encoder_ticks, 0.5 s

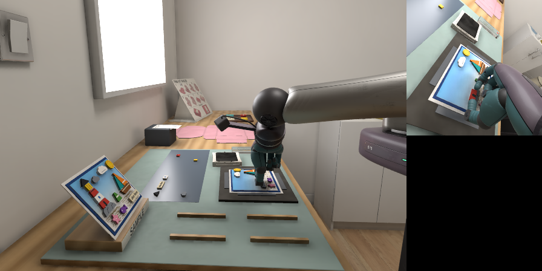R joints -63 84 -83 105 48 68 77, 456 -37 852, 0 -3 -100, -31 -95 3, 11, tips 18 28 106, 17 65 108, 7 43 68, -10 41 61, -21 40 55. Torso joints 656. Base. Camera 703 597 1123, -16 -96 -22, -99 17 -2
1332,3002,1106,3247,2598,2827,2922,11,18,28,106,17,65,108,7,43,68,-10,41,61,-21,40,55,656,0,0,2048

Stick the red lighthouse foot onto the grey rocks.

1334,3009,1118,3246,2606,2818,2927,8,17,30,105,18,63,107,7,43,68,-10,41,60,-21,40,55,656,0,0,2048
